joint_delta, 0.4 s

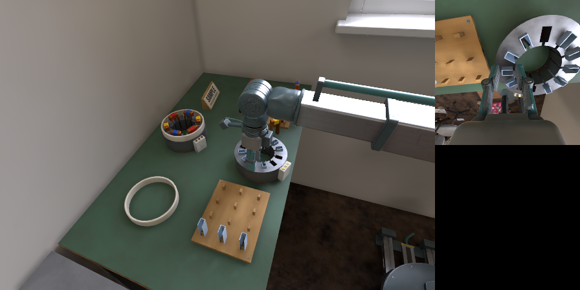R joints 2 92 138 138 0 -92 3, 786 -25 71, 0 0 -100, -8 -100 0, 32. Torso joints 581. Base. Camera 664 434 620, 33 -63 -70, -92 -38 -9

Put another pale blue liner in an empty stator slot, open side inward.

R464524508508500477527500 B500500500
